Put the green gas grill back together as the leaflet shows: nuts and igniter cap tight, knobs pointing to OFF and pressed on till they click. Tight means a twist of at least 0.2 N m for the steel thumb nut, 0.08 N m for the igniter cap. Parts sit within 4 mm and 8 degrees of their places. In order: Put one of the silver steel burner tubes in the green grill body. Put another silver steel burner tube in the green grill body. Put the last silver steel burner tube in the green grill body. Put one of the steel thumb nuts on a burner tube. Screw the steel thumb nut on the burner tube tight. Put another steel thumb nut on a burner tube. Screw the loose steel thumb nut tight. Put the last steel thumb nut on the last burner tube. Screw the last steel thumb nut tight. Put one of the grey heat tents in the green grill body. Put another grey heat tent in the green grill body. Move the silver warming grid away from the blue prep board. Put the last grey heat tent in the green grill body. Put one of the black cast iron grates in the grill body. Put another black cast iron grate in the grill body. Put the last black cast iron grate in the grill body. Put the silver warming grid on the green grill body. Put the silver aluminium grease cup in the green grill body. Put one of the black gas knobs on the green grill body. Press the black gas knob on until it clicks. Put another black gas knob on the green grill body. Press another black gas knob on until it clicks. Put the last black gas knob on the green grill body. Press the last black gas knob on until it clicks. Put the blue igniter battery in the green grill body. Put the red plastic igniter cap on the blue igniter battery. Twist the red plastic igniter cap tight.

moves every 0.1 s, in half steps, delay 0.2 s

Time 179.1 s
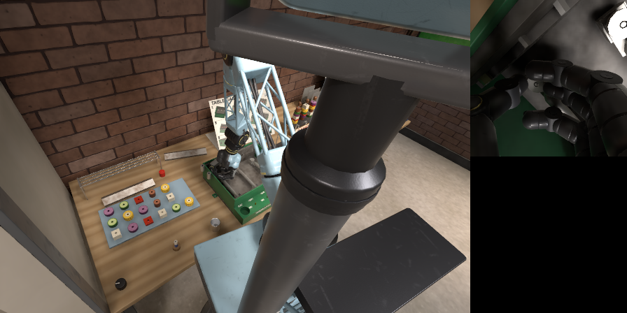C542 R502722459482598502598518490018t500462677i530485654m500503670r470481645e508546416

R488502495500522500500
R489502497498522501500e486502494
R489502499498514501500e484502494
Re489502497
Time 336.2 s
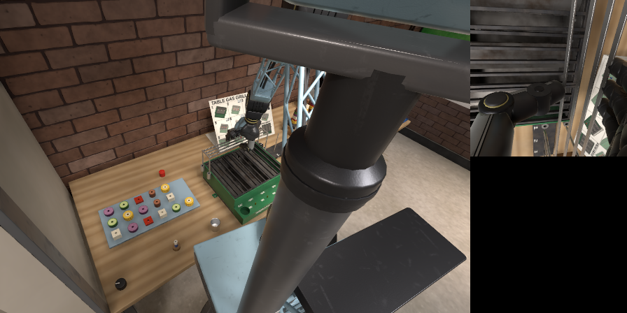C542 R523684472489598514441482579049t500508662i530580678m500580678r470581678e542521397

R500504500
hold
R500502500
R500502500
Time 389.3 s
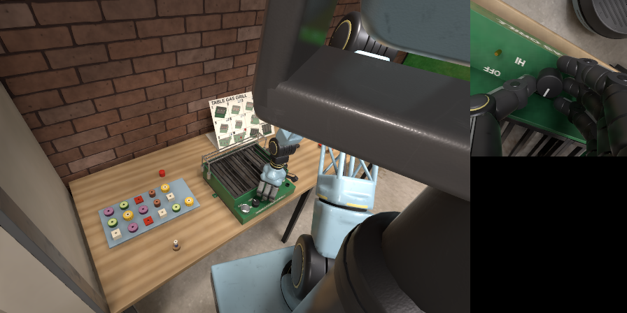C542 R556714429498600496455496411030t500473676i530518677m500527679r470518677e572537393

hold
hold
hold
hold
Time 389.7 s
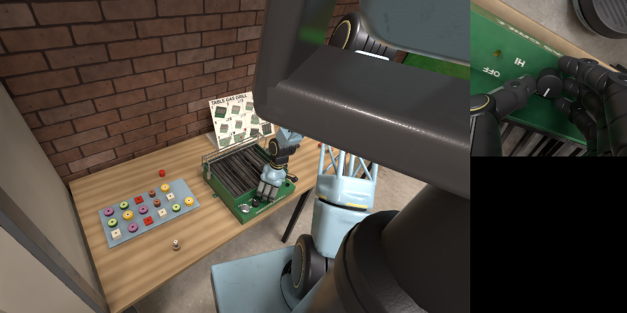C542 R556714429498600497455496411031t500473676i530519677m500527679r470519677e572537393

hold
R500490500
R500482500t500505498
R502486499r500501501
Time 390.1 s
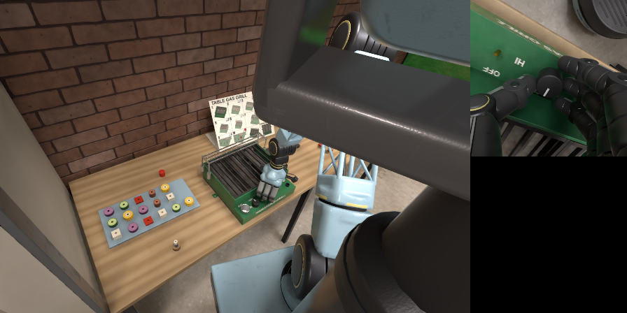C542 R556714429498600497455496411031t500473676i530519677m500527679r470519677e572537393

Ri500501501
R501500502498498501500t500506498m500490497
Rt500507498i500499500r500499499
hold
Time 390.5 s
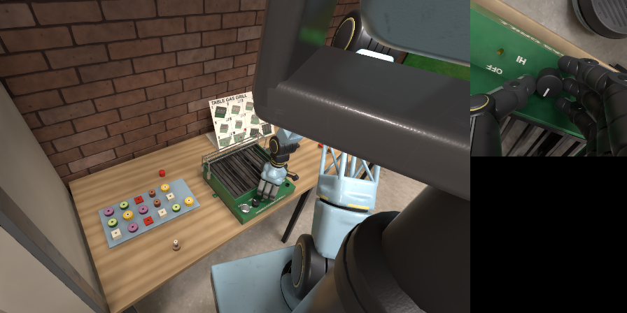C542 R556712429498600496456496411031t500473676i530519677m500527679r470520677e573535391

R499500498
R499504498
R499506498502500499500
hold
R500504500
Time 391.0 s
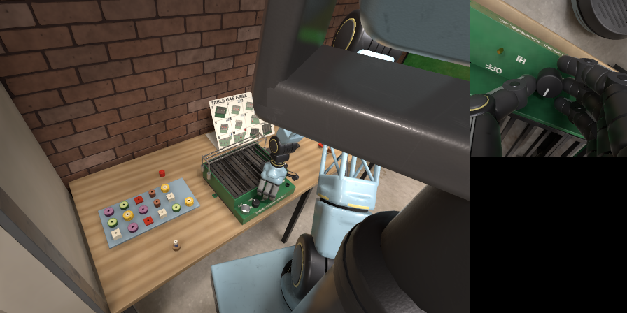C542 R556712429498600496456495410031t500473676i530518677m500527679r470519676e574536391

R500504500
R500506500
R500504500
R500504500
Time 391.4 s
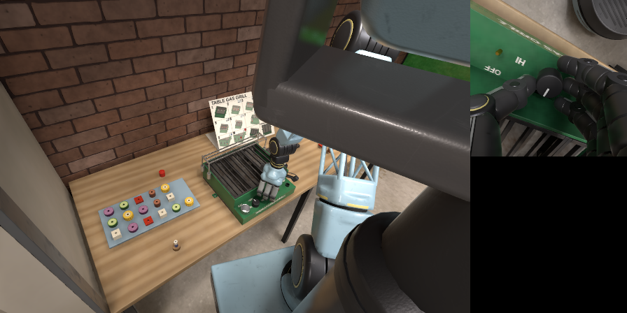C542 R556713429498600496456496410031t500473676i530518677m500527679r470519676e573536392

R500508500
R500510500
R500510500
R500498500
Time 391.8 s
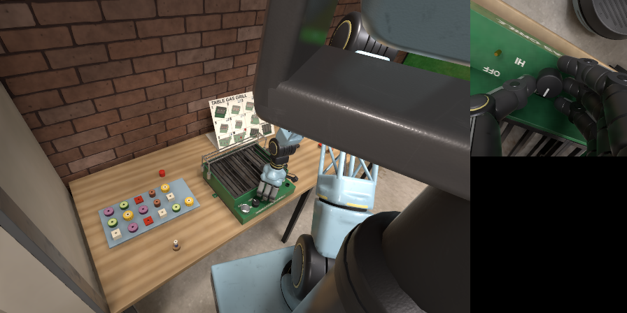C542 R556714429498600497456496410031t500473676i530518677m500527679r470519676e573537393

R498496501
hold
hold
hold
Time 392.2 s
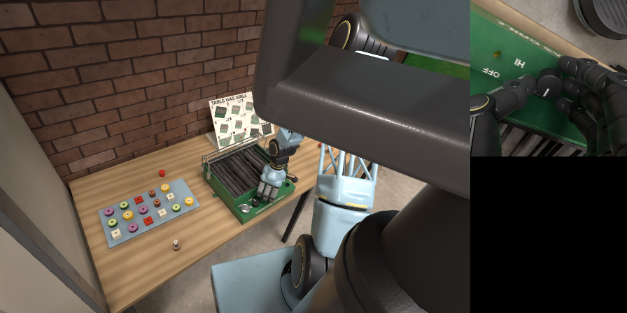C542 R556715429498600497456496410031t500473676i530518677m500527679r470519676e572537393

hold
Rt500506498m500492498
Rt500502499m500497499
Rt500499500m500501500
Ri500501500r500501500
Rt500499500i500502500r500502500
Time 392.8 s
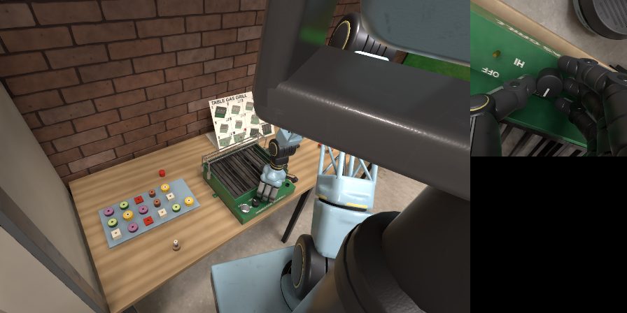C542 R556715428498600497456496410031t500473676i530518677m500527679r470519676e572537393

Rt500498500m500501500r500502500
Rt500496500i500503500m500502500r500503500
Rt500492500i500509501m500506500r500509501
Rt500491500i500511501m500505499r500510501
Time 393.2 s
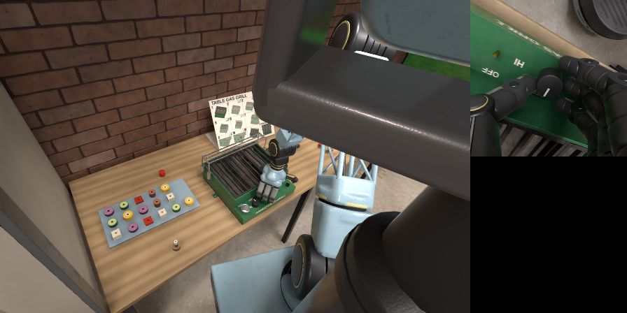C542 R556715428498600497456496410034t500472676i530520677m500529679r470520676e572537393

Rt500491500m500502499r500508501
Rt500493500m500499500
Ri500502500m500499500r500502501
R499498504m500499500
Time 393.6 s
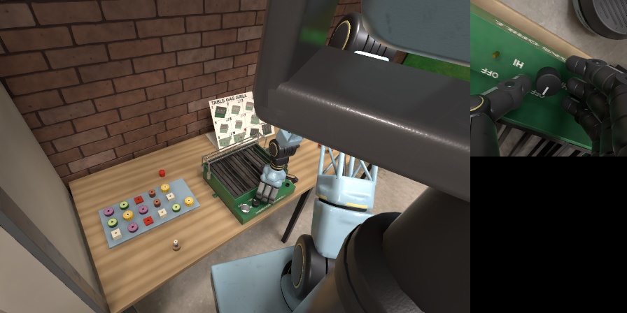C542 R556715428498600497456496410045t500466676i530530678m500533678r470529677e572537393

R499484504t500496500r500501500
R497470503
R493470490496498501500t500498500
R488480474492498502500t500500501
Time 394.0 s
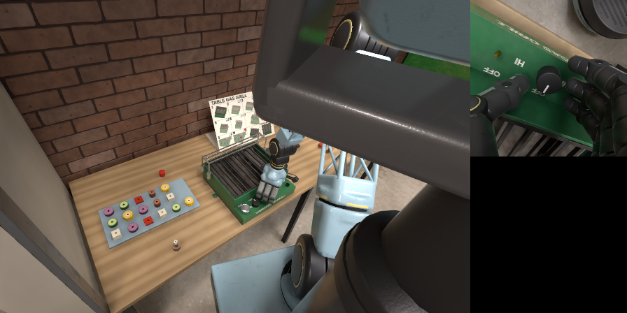C542 R556713428498600497456496410047t500462676i530532678m500533678r470532678e573536392

R487490468492498502500t500504500
R487496468492500502500t500505500
R492506479
R498516494
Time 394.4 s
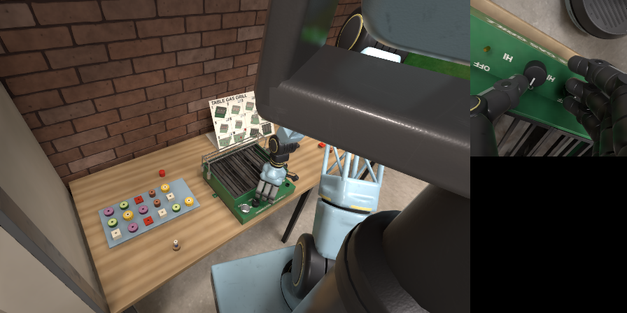C542 R554709423497600493457492410047t500462676i530532678m500532678r470532678e575533388

R500516500
R499514498
R499518496
R499518496
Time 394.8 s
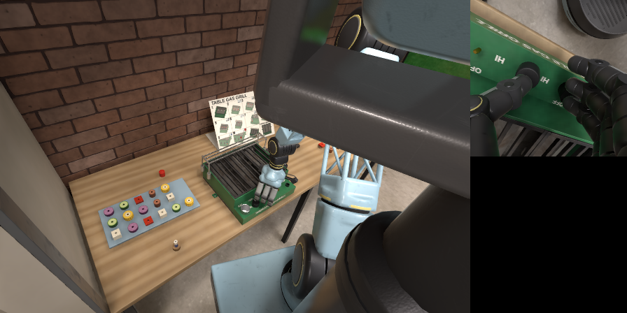C542 R553710422497600493456492411043t500466675i530532678m500532678r470532678e574534389

R499518496
Rt500498502
hold
Rt500497503
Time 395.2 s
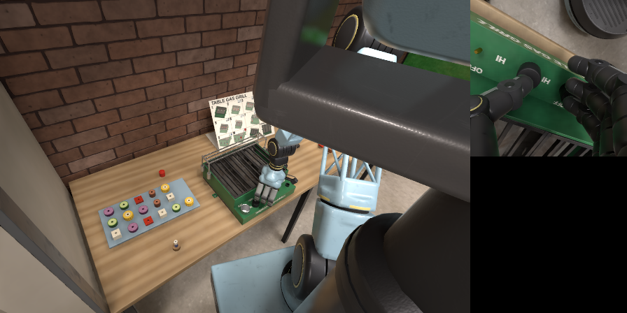C542 R553711422497600494456493410042t500468674i530532678m500532678r470532678e573533389

R499514496t500494503i500502500m500501500r500502500
R499492496t500490503i500506500m500505500r500506500
R500464500t500488502
R511434522497508503500t500493500
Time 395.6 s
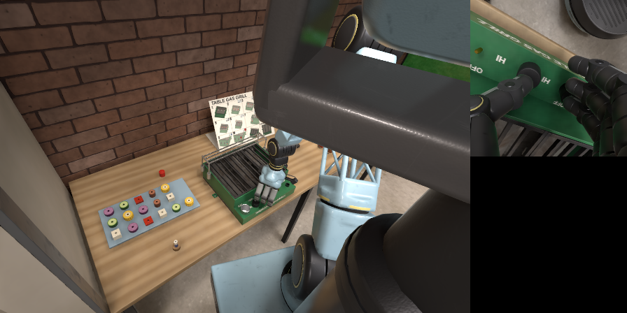C542 R553710422497600494456493410043t500467676i530533678m500533678r470533678e573533389

R524418545498520501500t500499499
R540434578500534500500t500502499
R549462604502544499500e516506504
R557484617501548498500e508524529
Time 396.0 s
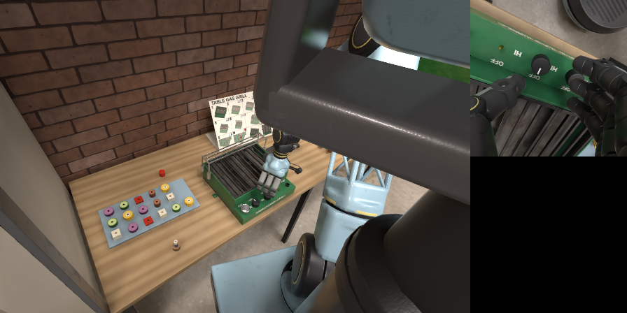C542 R556696428496600493448492415056t500458676i530538678m500537678r470538678e578527381

R558494619501550498500e507532540
R560496618503552497500
R560496618503550497500
R558496619503550495500
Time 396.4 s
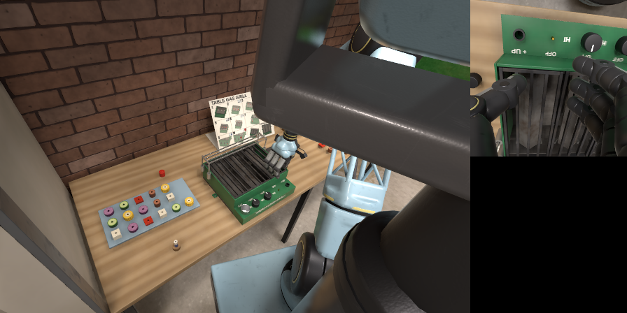C542 R569693453495600495421493440055t500460676i530538678m500537678r470538678e581531385

R558500619505550494500
R557514615505548494500
R552532606503546495500
R540558578503534495500
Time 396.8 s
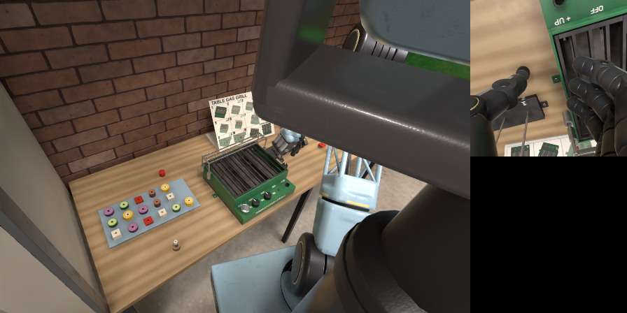C542 R581693479497600498404496473055t500460676i530538678m500537678r470538678e582541395

R522576546503518497500
R509568518504508499500
R503552503
R499528498
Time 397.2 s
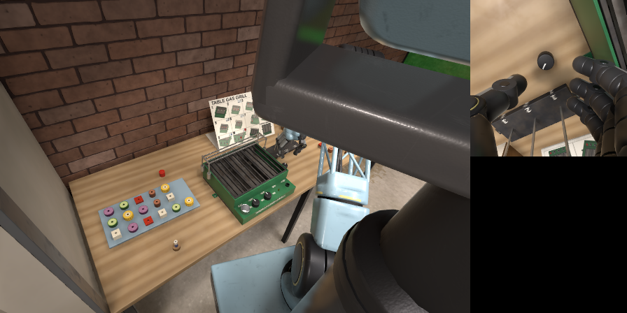C542 R588705493498600499400498494055t500460676i530538678m500537678r470538678e582557408

hold
hold
hold
R502520501
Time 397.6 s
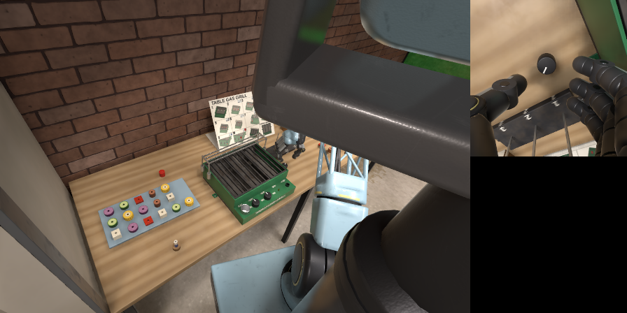C542 R588710493498600500400498495055t500460676i530538678m500537678r470538678e582561410

R504540501499502498500
R504554501499504498500
R502556499500504500500
R502552499
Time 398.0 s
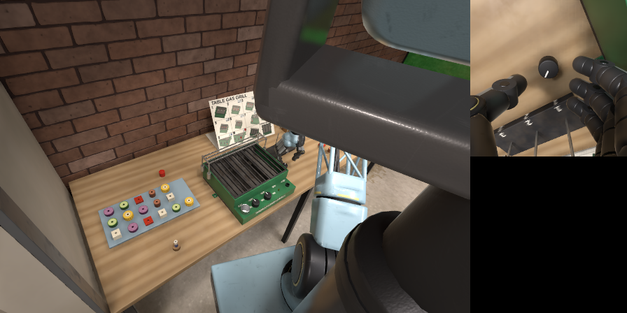C542 R589716493499600499400499496055t500460676i530538678m500537678r470538678e582563412

R502546499e496530516
R500534500
R498522499
R500510500
